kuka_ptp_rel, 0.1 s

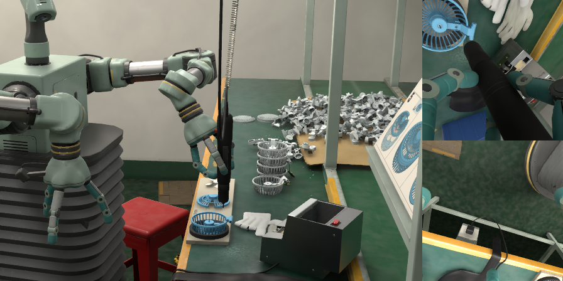R joints 8 109 -8 130 -103 93 98, 295 -426 172, 0 0 -100, 0 100 0, 142, tips 0 -82 147, 71 41 147, -71 41 147. L joints 97 11 -90 104 -148 100 117, 545 -59 187, 54 -14 -83, 55 81 22, 37, tips 0 27 145, 23 -13 145, -22 -12 145. Torso joints 265. Base. Camera 905 -1697 786, -22 93 -30, 97 23 1

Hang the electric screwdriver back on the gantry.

L: PTP_REL {A1 1.20, A2 -0.74, A3 0.82, A4 -3.59, A5 1.74, A6 -0.29, A7 -2.83}
L: GRIP(22.0)
